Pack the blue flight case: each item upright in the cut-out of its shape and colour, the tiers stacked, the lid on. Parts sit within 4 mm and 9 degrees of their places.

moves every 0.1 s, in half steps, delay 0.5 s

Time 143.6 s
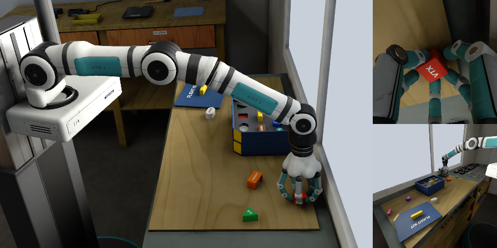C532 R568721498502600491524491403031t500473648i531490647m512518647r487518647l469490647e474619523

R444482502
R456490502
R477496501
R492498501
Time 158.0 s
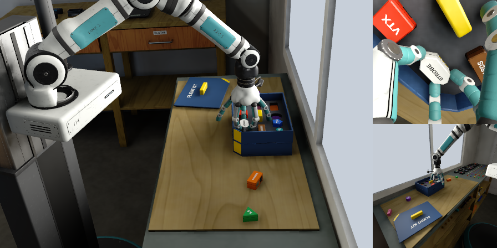C532 R535706582495600499495499400048t500466646i589471645m518525647r481526647l410471645e462578562

Rt500502500r498502500
Rm501501500r498502501
hold
Rr497502501
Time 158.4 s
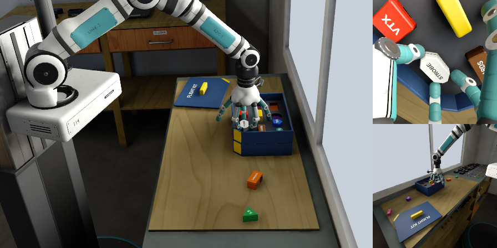C532 R535706582496600499495499400054t500463646i591470644m520528647r480528646l408471644e462578562

hold
R496496499
R496482499
R496464495502498499500r497502500
R498454473501488497500i502499499r499501500l498499498
R501452447499474498500i509497494r501499500l491497494
R502464423499462498500t500499501i513496491l488496491
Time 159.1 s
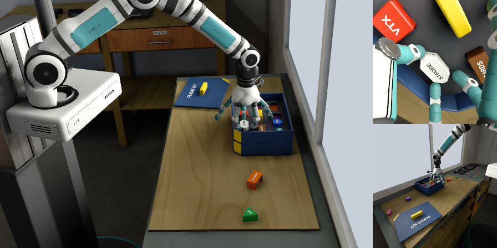C532 R535706582495600499496499400055t500465646i595469642m521529647r479529647l404469642e462578562

R501480409500454500500i513496491l489496492
R501492401500450500500i510497493l491497493
R501496401501448497500
R501496401501448497500i502499498l497499497
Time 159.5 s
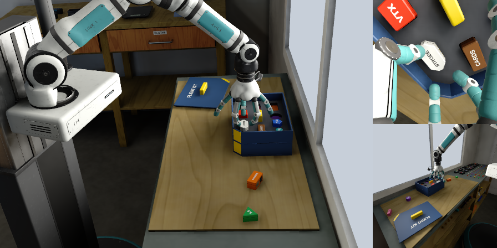C532 R535698577497600499505499400057t500465646i598468641m521529647r477531647l401468640e459572559

R501498401501448497500i502499498
R501502401499448498500
R501508403499450498500
R500530411502454499500i501500499
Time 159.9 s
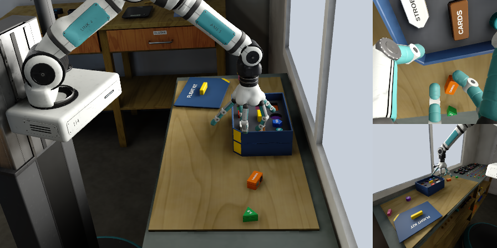C532 R536695556498600499541500409056t500464647i611464631m521529647r478529647l389464631e458569549

R499552427502462499500
R499564448500474500500
R500564468499484498500
R497552484499492498500i502499498
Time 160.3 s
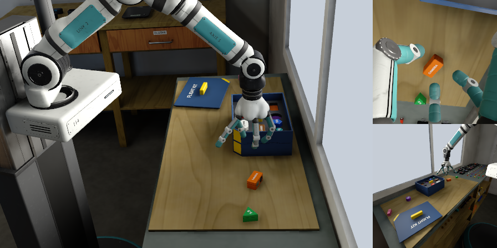C532 R537696535500600499572500431056t500464647i612463629m521529647r478529647l388464630e458569539

R497536492499496498500
R497518499
Ri501500499
hold
